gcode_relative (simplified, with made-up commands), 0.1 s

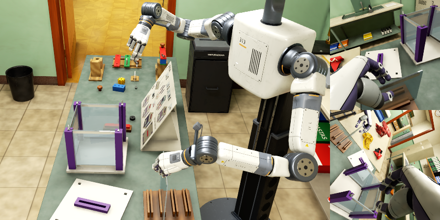R 429 -380 424, 42 -10 -90, 52 84 15, 22, tips 15 28 124, 24 65 125, 6 66 125, -10 41 66, -21 39 59. L 549 87 203, -14 -41 -90, -88 46 -7, 22, tips 15 -29 125, 24 -65 126, 6 -65 125, -10 -40 66, -21 -39 59. Base. Camera 1145 944 1134, -47 -70 -54, -85 53 5

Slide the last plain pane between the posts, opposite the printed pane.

T1 G91 G1 X0.0 Y0.0 Z0.0 A0.0 B0.0 C0.0 S22.3
T2 G91 G1 X-0.4 Y0.1 Z-0.9 A0.0 B0.0 C0.0 S21.8
